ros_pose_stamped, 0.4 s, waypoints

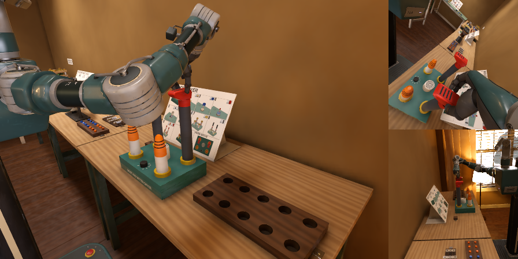R 468 -289 340, 1 -1 -100, -1 100 -1, 36, tips 14 20 124, 24 71 125, 6 71 125, -10 43 56, -22 42 51. Base. Camera 1 -892 498, 60 71 -37, 75 -66 -5
pose: {position: {x: 0.4677, y: -0.2886, z: 0.3403}, orientation: {x: -0.004, y: 1.000, z: -0.003, w: 0.004}}
gripper: {position: 0.0356}
thumb: {thumb_x: 0.0142, thumb_y: 0.0202, thumb_z: 0.1242}
index: {index_x: 0.0237, index_y: 0.0706, index_z: 0.1251}
middle: {middle_x: 0.0060, middle_y: 0.0710, middle_z: 0.1255}
ring: {ring_x: -0.0099, ring_y: 0.0431, ring_z: 0.0556}
little: {little_x: -0.0219, little_y: 0.0423, little_z: 0.0507}
base: {forward: 0.0000, left: 0.0000, turn_left: 0.000}

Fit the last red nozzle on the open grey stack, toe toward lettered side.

pose: {position: {x: 0.4582, y: -0.3251, z: 0.3779}, orientation: {x: 0.079, y: 0.997, z: -0.003, w: 0.005}}
gripper: {position: 0.0582}
thumb: {thumb_x: 0.0152, thumb_y: 0.0099, thumb_z: 0.1242}
index: {index_x: 0.0237, index_y: 0.0827, index_z: 0.1251}
middle: {middle_x: 0.0060, middle_y: 0.0827, middle_z: 0.1255}
ring: {ring_x: -0.0099, ring_y: 0.0410, ring_z: 0.0613}
little: {little_x: -0.0209, little_y: 0.0394, little_z: 0.0559}
base: {forward: 0.0001, left: 0.0001, turn_left: 0.000}
